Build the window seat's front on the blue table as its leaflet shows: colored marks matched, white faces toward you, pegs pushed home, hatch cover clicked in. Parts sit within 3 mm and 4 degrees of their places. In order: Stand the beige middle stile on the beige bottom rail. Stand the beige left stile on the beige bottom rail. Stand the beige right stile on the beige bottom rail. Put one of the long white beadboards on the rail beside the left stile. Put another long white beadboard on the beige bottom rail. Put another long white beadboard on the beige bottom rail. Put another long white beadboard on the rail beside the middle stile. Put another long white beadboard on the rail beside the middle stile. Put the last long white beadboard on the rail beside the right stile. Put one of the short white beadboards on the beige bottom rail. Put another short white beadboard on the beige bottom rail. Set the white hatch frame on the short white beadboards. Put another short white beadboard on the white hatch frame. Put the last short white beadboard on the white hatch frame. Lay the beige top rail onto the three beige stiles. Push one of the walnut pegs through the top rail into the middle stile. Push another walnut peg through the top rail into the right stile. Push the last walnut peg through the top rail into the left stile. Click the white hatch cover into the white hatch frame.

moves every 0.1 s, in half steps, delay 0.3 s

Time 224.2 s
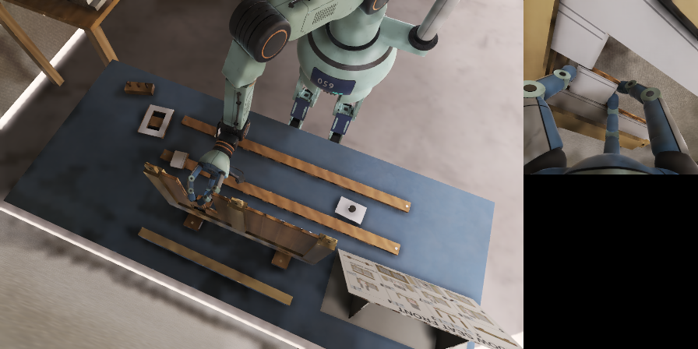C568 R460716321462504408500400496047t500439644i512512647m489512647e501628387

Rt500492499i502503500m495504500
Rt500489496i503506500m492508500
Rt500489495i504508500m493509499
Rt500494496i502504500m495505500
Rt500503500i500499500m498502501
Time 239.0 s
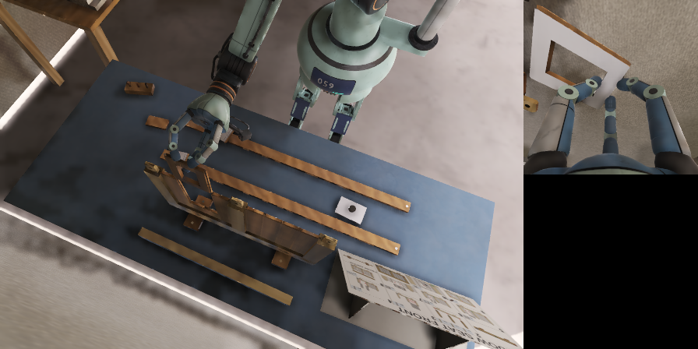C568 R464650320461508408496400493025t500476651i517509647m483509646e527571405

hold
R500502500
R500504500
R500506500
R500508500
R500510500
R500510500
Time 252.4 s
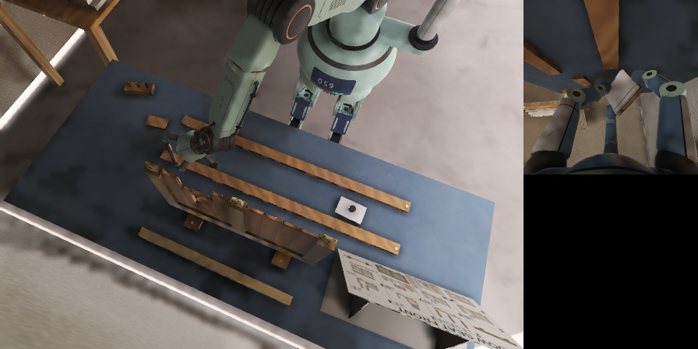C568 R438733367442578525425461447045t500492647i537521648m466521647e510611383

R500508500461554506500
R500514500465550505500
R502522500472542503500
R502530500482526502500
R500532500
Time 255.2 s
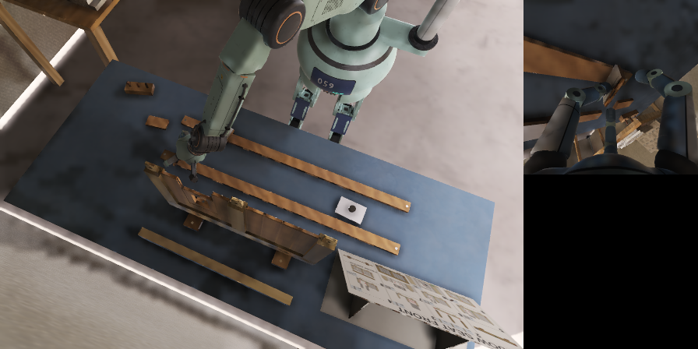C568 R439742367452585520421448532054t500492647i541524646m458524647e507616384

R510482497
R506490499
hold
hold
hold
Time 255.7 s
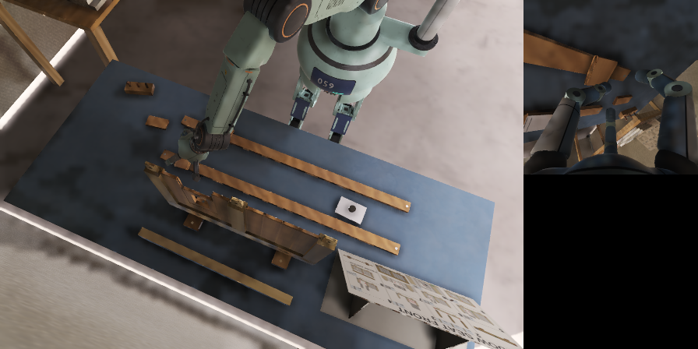C568 R442737366452585520421448532054t500492647i541524646m458524647e509611384

R500500500508490499500
R500498498516476498500
R502496498525462494500
R502496500533454493500
R502496500539448494500
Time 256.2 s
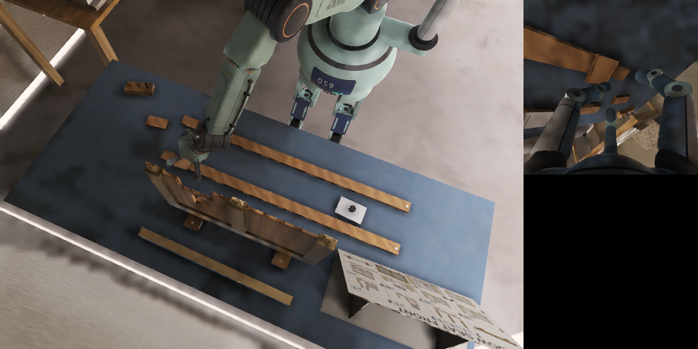C568 R442737366452585521419447525054t500492647i541524646m458524647e509611384

R502496498539446492500
R502496500539446492500
R502496500541446492500
R502496498543448492500
R502496498543448492500
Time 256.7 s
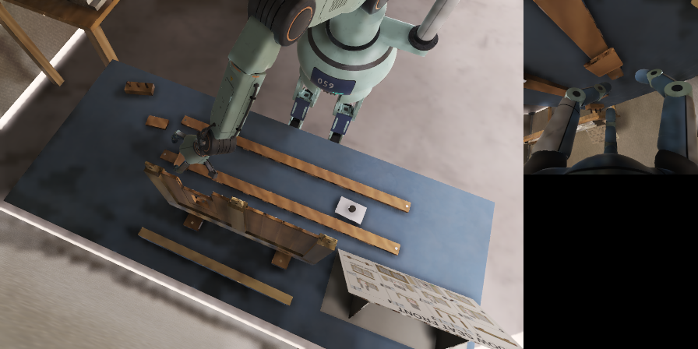C568 R442736366447581524417454469054t500492647i542524646m458524647e511612382

R502496500543450490500
R502496500543450490500
R502496500545450490500
R502496498547450491500
R502496500547452491500
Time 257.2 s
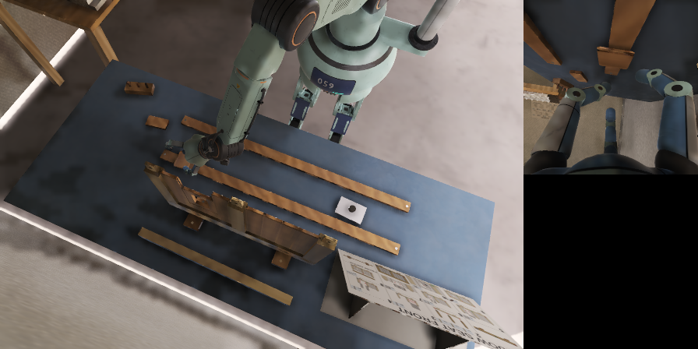C568 R443734366440575528443484419054t500492647i542524646m458524647e512613380

R502496500545454490500
R502496500547454491500
R502496500549452491500
R502496500549454491500
R502496500549454489500
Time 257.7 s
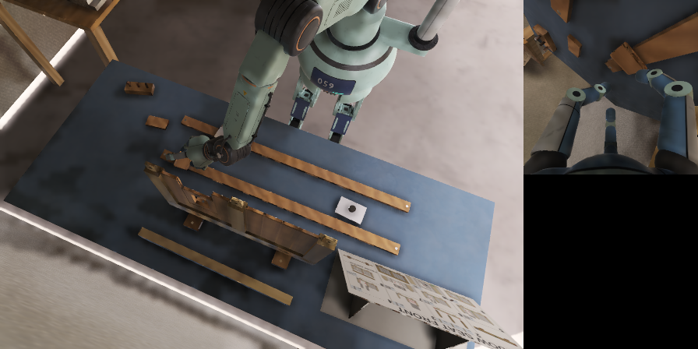C568 R443733366433568529487529405054t500492647i542524646m458524647e514614378

R502496500551456489500
R502496500551458491500
R502496500551456491500
R502498498551458491500
R500502500549462491500
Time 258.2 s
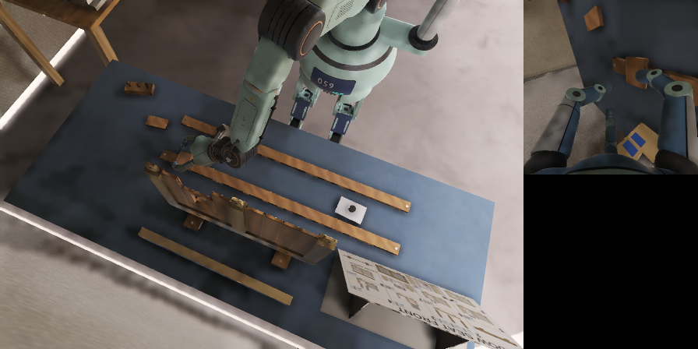C568 R443732366426561529529568433054t500492647i542524646m458524647e516615376

R498512502545466492500
R494524503526480497500
R490530503508494499500
R494522503
hold
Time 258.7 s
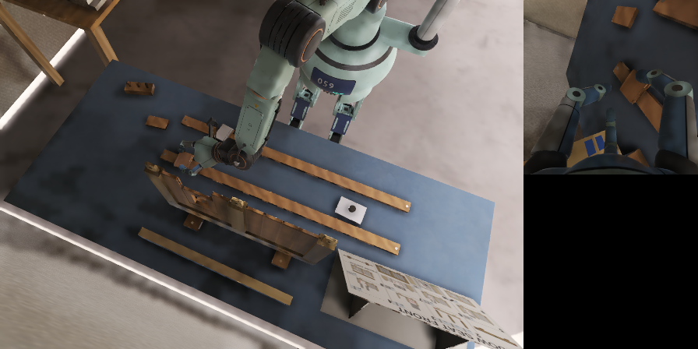C568 R443733366421554528551584482054t500492647i542524646m458524647e516618375

R500500500
hold
R498504500
R494522503498498502500
R489542507498496504500
R487544507
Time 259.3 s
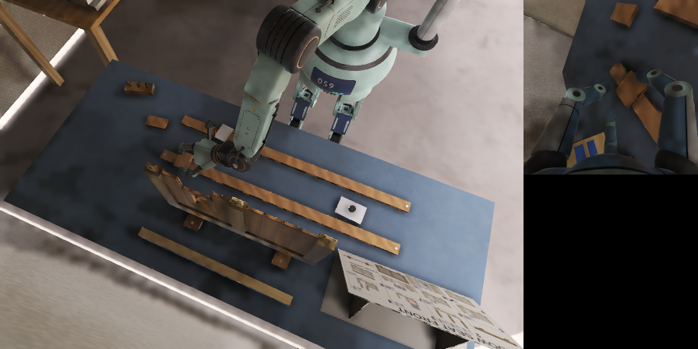C568 R442736367420554528551584484054t500492647i542524646m458524647e515622374

R489534505
R494518501
hold
hold
hold
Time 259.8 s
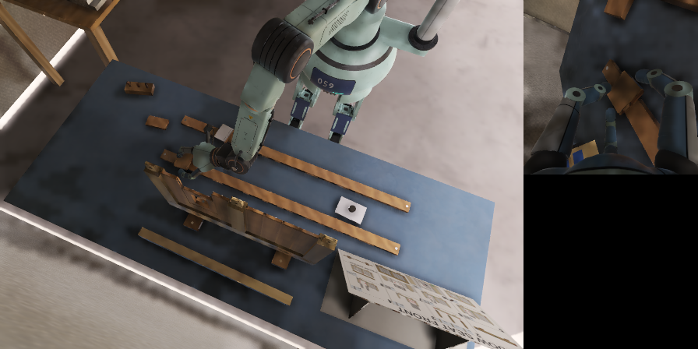C568 R439745368419553526550585484054t500492647i542524646m458524647e512631374

Ri495497500m506497500
hold
Ri495497500m506497500
Ri495497500m505497500
Ri495497500m505497500
Rm506497500
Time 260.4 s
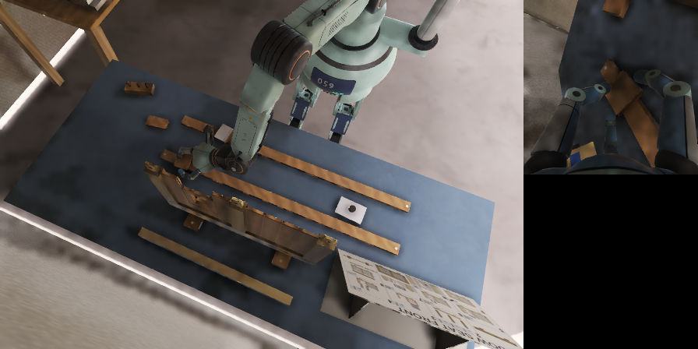C568 R439746368419553526550585484049t500492647i539522646m461522647e512632374

Ri495498500m507497499
Ri494499500m508498499
Ri492500500m509498499
Ri491501499m509499499
Ri490501499m510500499
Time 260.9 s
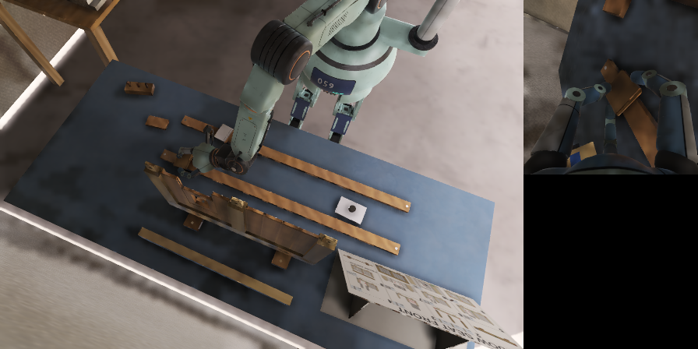C568 R439746368419553526550585484044t500492647i537520647m464519647e512632374

hold
R500498500
R500480500
R500460500496502498500
R502458500481514494500
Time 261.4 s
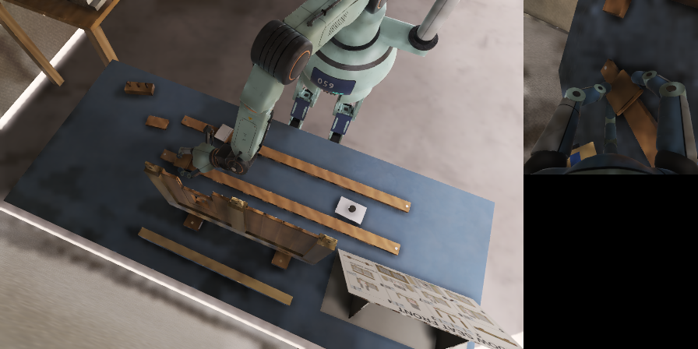C568 R439746368419553526550585484045t500492647i536522648m465520647e512632374

R506466501465524490500
R506480501453532487500
R506490501449538487500
R506496503449540487500
R506496501449540487500
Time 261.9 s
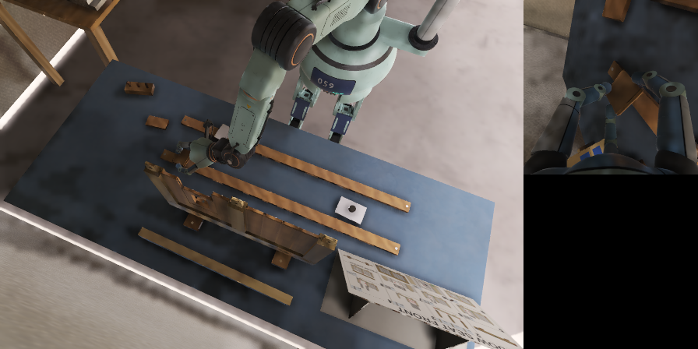C568 R440738368424560525551579467045t500492647i536522648m465520647e513621377

R506496501449542485500
R506498503451542485500
R506498503451542485500
R508496503451542483500
R510496505450536477500
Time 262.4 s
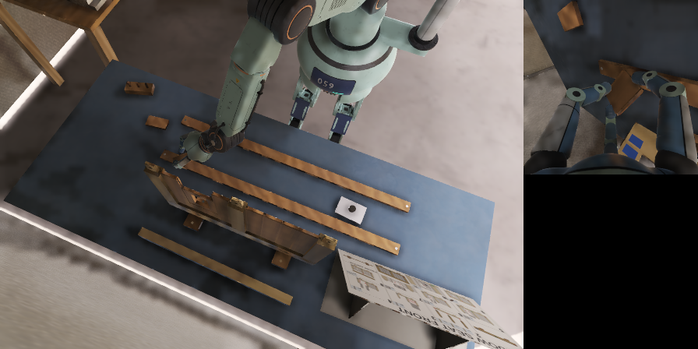C568 R442737368441579517537545419045t500492647i536522648m465520647e510610383

R512496505448526473500
R515498508447514471500
R515498508443510468500
R515500508445516470500
R515502508451526471500
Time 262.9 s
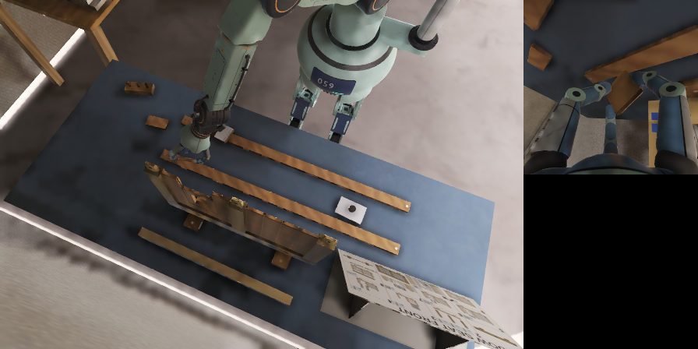C568 R445736368460592495507497400045t500492647i536522648m465520647e506602393

R512508505458534474500
R510518505466534477500
R504530502481520486500
R502534502
R502522500498500500500
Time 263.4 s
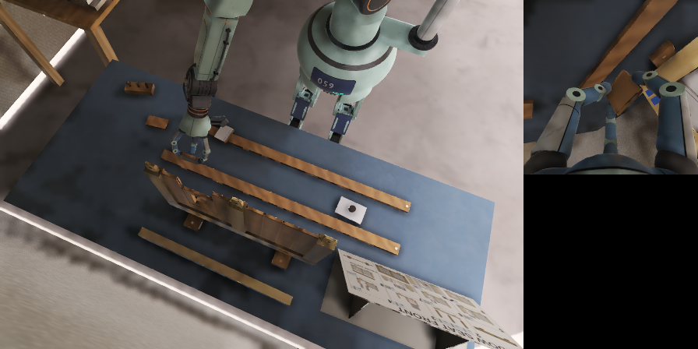C568 R449736368478588457478453414045t500492647i536522648m465520647e498602406

R500508500
R500500500500500500500
hold
R500500500
R500502500
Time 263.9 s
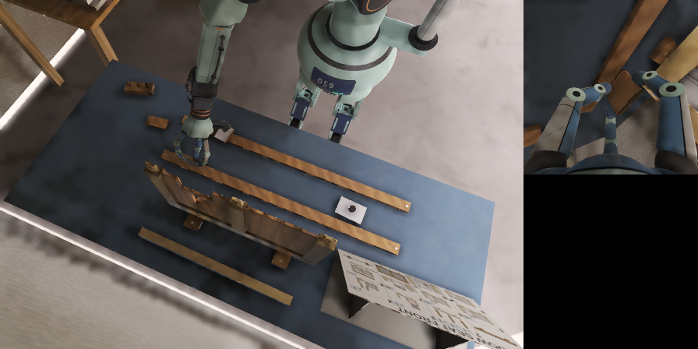C568 R450742368480585452468448421045t500492647i536522648m465520647e494608407

R498514500502500502500
R498526500504500502500
R498524502
R500516502
R500508500
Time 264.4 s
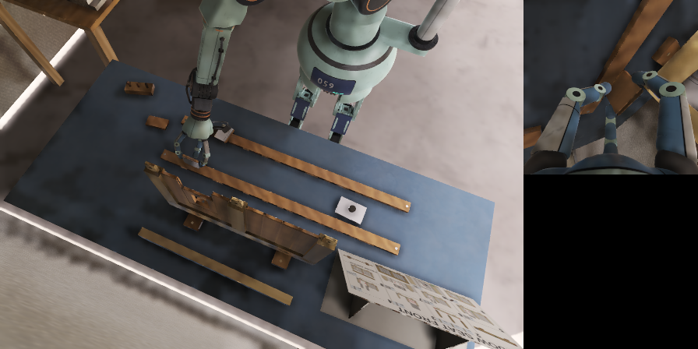C568 R450744368479586453468448421045t500492647i536522648m465520647e494609406

R500504500502500500500
hold
hold
Ri504502500m492504500
Ri507504500m487508499
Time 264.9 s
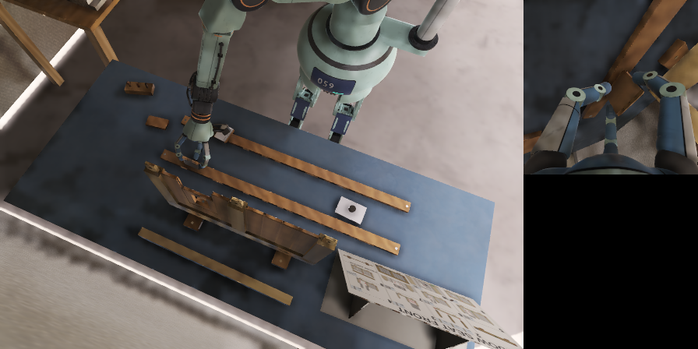C568 R450747368479586454468449420045t500492647i536523648m465521647e493612406

Ri509505500m483510499
Ri505503500m491505499
Ri501499500m501499500
Ri498498499m506496500
Ri498497499m506496500
hold
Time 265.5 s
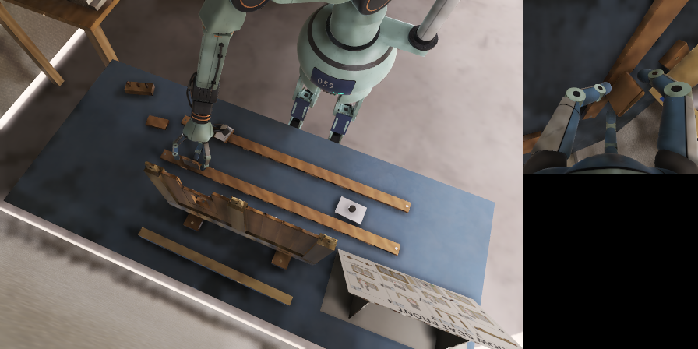C568 R450747368479586454468449420062t500492647i544527648m451529647e493612406

hold
hold
R500484500
R500468500
R502456500
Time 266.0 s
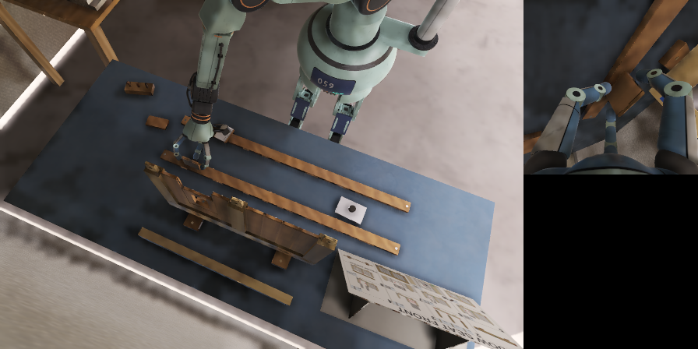C568 R450747368479586454468449420055t500492647i542524647m457525647e493612406

R502452500
R500460500
R500472500
hold
R500496500
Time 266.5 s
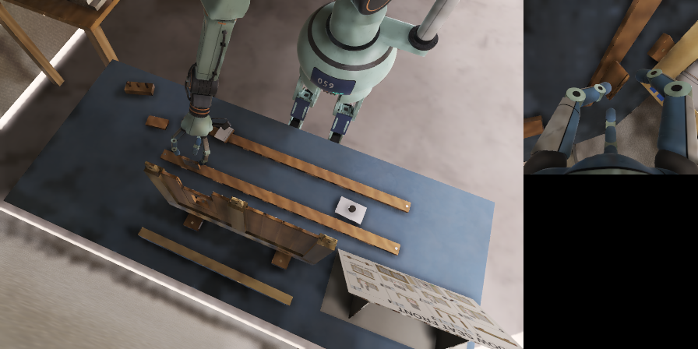C568 R450737368479586454468449420055t500492647i542524647m457525647e496604407

hold
hold
R500474500t500489500i495497500m505497500
R500450500502498502500t500486500i490494500m510494500
R504444498511482511500i490494500m510494500
R507454493520466520500i489494500m510494500
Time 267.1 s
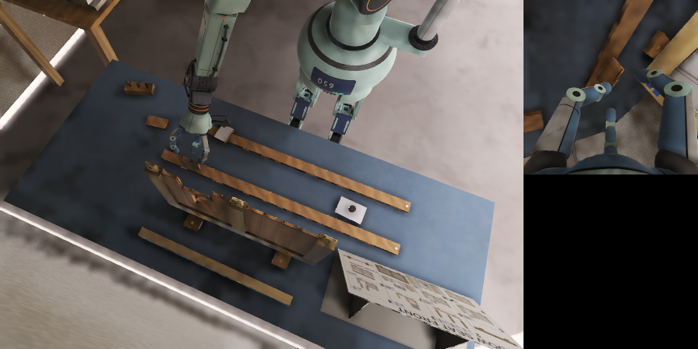C568 R450735368479586454468449420055t500492647i542524647m457525647e497601407

R509478489529456527500i489494500m511494500
R513502487539454528500i489494500m511494500
R522516484548462527500i490494500m511494500
R526520479554472527500t500504498i495497498m505497498
R528522477556474528500t500514494i485491492m515491492
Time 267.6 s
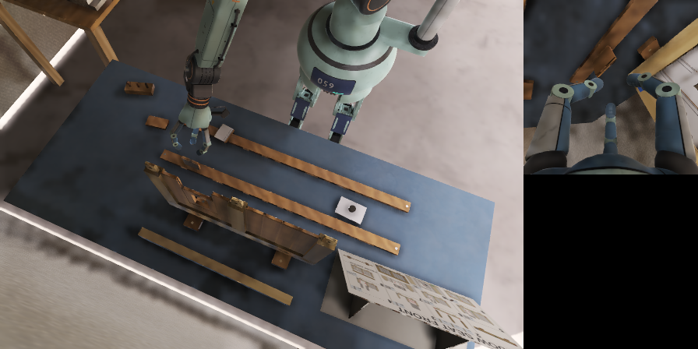C568 R451723368476589461494458409044t500478647i529517647m470517647e504591407

R526522479554472525500t500503499i495497498m505497498
R520518486550464521500t500507497i488493495m512493495
R515512489545456517500t500491503i506503504m495503504
R513512491543450510500t500493503
R511510493544448506500
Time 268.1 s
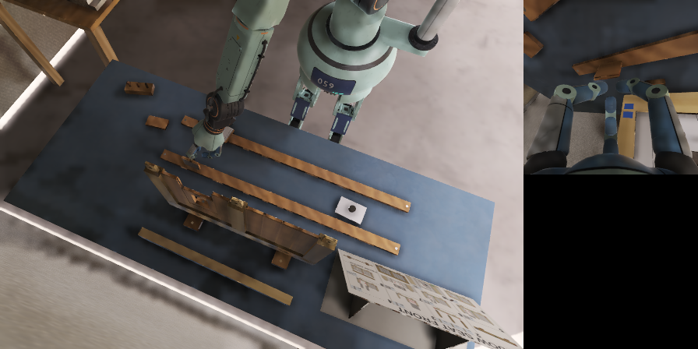C568 R457729363460591496529508405014t500487643i513508642m486508642e514594391

R509508493544448504500
R509506493544450504500i501501501
R509508493544450502500
R509510495546450503500
R509508493546450501500
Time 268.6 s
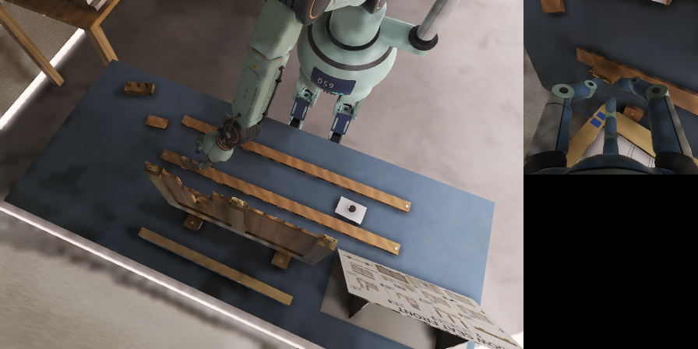C568 R460731362449585511565547440027t500479647i519510646m482511646e519599382

R509508493548450501500
R509508495548454499500
R509508495548454499500
R509508493550454499500
R509508495551456497500
